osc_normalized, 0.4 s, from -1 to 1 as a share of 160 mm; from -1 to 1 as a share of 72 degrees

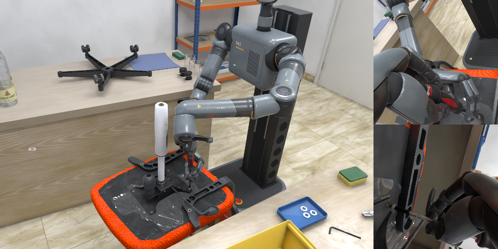R 555 211 696, 68 52 -51, -61 79 0, 0, tips 17 39 123, 24 57 125, 6 51 124, -13 47 121. L 562 222 839, -2 -4 -100, 64 77 -4, 20, tips 18 -28 124, 25 -65 124, 6 -64 124, -14 -43 56. Camera 1092 1025 1584, -45 -71 -54, -86 51 3

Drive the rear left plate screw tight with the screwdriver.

[0.000, 0.001, 0.000, 0.000, 0.000, 0.000, 1.00, 0.000, 0.000, 0.000, 0.000, 0.000, 0.000, 0.000, 0.000, 0.000, 0.000, 0.000, 0.000, -0.002, -0.006, 0.004, -0.006, -0.006, -0.154, 0.53, 0.007, 0.102, 0.027, 0.007, -0.058, 0.015, 0.000, -0.041, 0.013, 0.000, 0.000, 0.000]
